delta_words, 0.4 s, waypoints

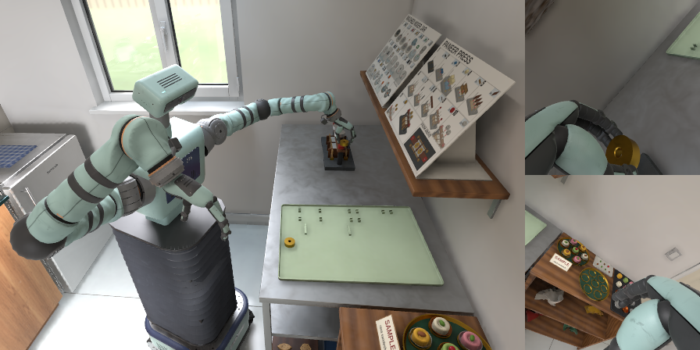R -131 437 469, 0 100 0, 89 0 -45, 81, tips 13 -10 103, 18 89 104, 3 90 105. L 330 707 1258, 0 100 0, -99 1 15, 30, tips 13 -17 104, 20 -61 105, 5 -60 105. Base. Camera 874, -2 57 82, 100 4 0

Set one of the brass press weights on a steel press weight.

R near 1 tipaway 0 L right 7 up 24 away 96 cw 1 close 14t500481495i499510497m501508498 B500500500
